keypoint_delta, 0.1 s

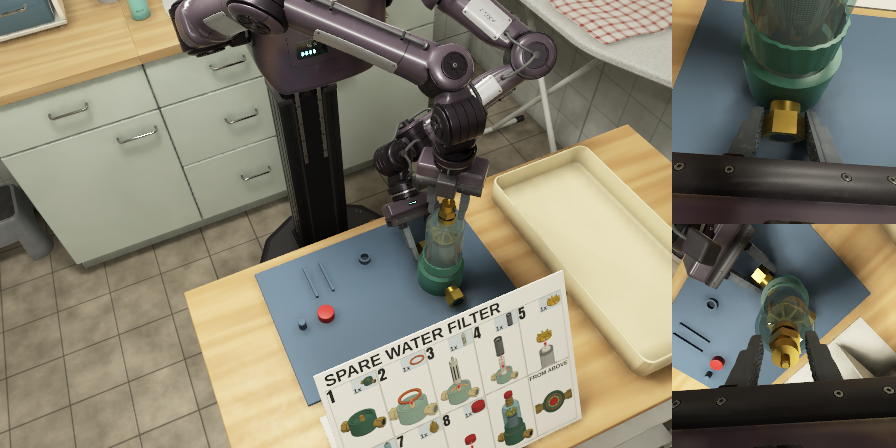R 143 813 678, 0 100 0, 94 0 -35, 42. L 121 1017 735, 30 64 -71, -92 0 -39, 40. Base. Camera 1046, -5 78 63, 100 7 0

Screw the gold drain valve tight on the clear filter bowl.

R500500500521500493479500508 L500500500508500503493499497 B500500500
